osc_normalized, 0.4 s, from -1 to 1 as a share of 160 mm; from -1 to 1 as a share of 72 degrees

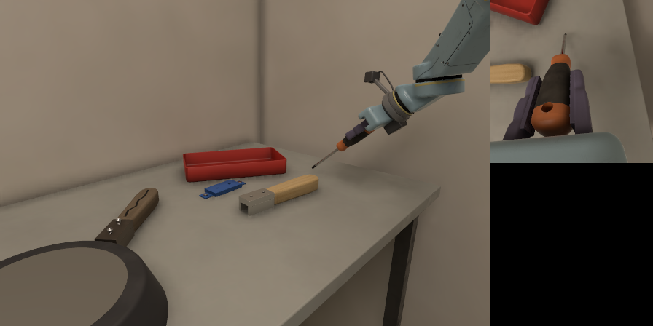R 488 -445 124, 76 0 -65, -1 -100 0, 31. Camera 140 272 293, 68 -67 -31, -70 -71 -1

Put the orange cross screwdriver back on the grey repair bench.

[-0.068, -0.005, -0.158, 0.000, 0.000, 0.000, 1.00]
